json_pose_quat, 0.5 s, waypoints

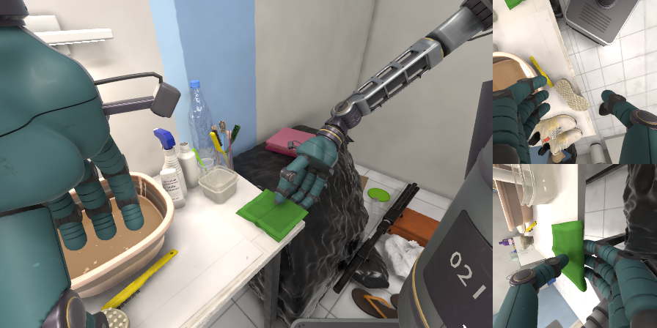R 332 -412 17, 60 51 -61, -47 -39 -79, 28, tips 0 -29 232, 37 27 234, 0 28 234, -37 29 234. L 600 1 287, 0 0 -100, -45 89 0, 126, tips 0 78 232, 37 -76 235, 0 -76 235, -37 -76 235. Camera 425 146 519, 4 -84 -54, -100 -2 -4
{"right": {"position": [0.332, -0.412, 0.017], "rotation": [0.399, -0.814, 0.379, -0.185], "gripper": 0.028, "thumb": [0.000, -0.029, 0.232], "index": [0.037, 0.027, 0.234], "middle": [0.000, 0.028, 0.234], "ring": [-0.037, 0.029, 0.234]}, "left": {"position": [0.600, 0.001, 0.287], "rotation": [0.001, -0.230, 0.973, 0.001], "gripper": 0.126, "thumb": [0.000, 0.078, 0.232], "index": [0.037, -0.076, 0.235], "middle": [0.000, -0.076, 0.235], "ring": [-0.037, -0.076, 0.235]}}

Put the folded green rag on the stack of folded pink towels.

{"right": {"position": [0.330, -0.415, 0.017], "rotation": [0.398, -0.815, 0.378, -0.184], "gripper": 0.015, "thumb": [0.000, -0.022, 0.232], "index": [0.037, 0.018, 0.234], "middle": [0.000, 0.020, 0.234], "ring": [-0.037, 0.021, 0.234]}, "left": {"position": [0.601, 0.001, 0.287], "gripper": 0.127, "thumb": [0.000, 0.079, 0.232]}}
